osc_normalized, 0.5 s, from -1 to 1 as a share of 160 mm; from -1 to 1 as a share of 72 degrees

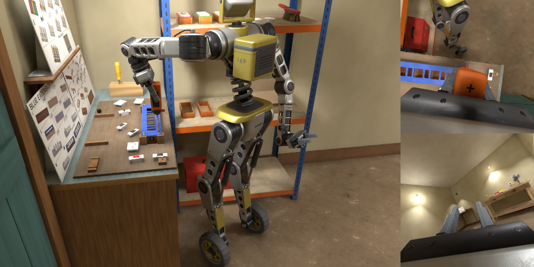R -292 -202 780, -84 22 49, 12 97 -22, 40. L 84 415 1057, -25 -29 -92, -77 64 0, 42. Base. Camera -864 1091 1504, 64 -61 -47, -70 -72 -1

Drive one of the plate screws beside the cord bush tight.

[0.000, 0.000, 0.000, 0.000, 0.000, 0.000, 0.27, -0.002, -0.001, -0.012, 0.000, 0.000, 0.000, 0.42, 0.000, 0.000, 0.000]
